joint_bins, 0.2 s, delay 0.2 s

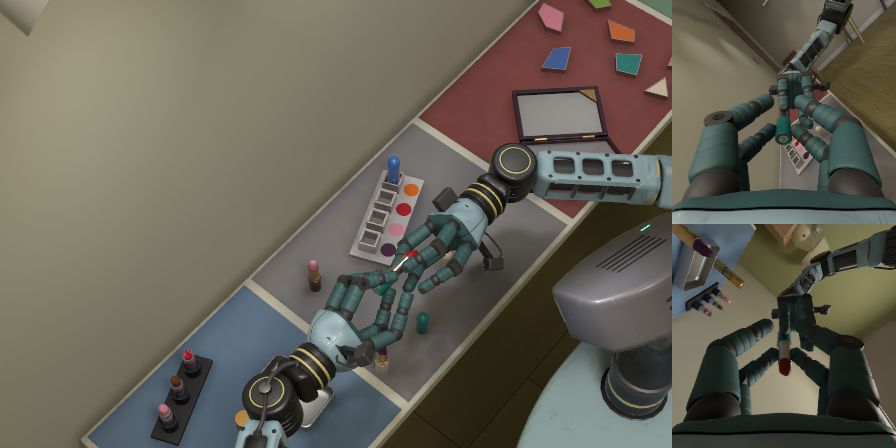R joints 18 55 -35 114 142 -51 -129, 396 -54 982, 0 100 0, -68 0 73, 21, tips 19 -18 131, 19 18 131, -19 13 130, -19 -13 130. L joints 57 59 -77 118 -12 32 121, 395 -6 1009, 0 -100 0, -68 0 -73, 20, tips 19 18 131, 19 -18 131, -19 -15 130, -19 15 130. Torso joints 650. Base. Camera -62 527 2288, 38 -37 -85, -74 -67 -4

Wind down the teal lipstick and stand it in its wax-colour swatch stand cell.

134 134 122 132 136 132 202 47 128 128 128 128 128 128 128 128 128 128 128 128 110 125 144 127 109 130 63 47 128 128 128 128 128 128 128 128 128 128 128 128 128 128 128 128
